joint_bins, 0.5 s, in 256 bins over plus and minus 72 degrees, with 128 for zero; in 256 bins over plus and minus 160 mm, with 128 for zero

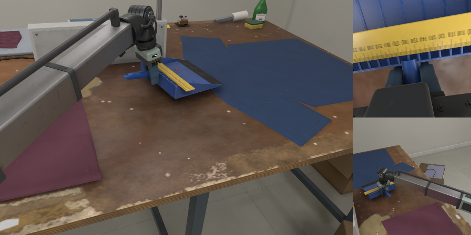R joints 45 99 205 226 -6 -90 33, 712 -689 54, 4 -19 -98, -98 -21 0, 26. Camera -148 -413 522, 75 -33 -57, -36 -93 6

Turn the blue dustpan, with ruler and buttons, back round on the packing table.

133 128 122 122 138 131 78 58
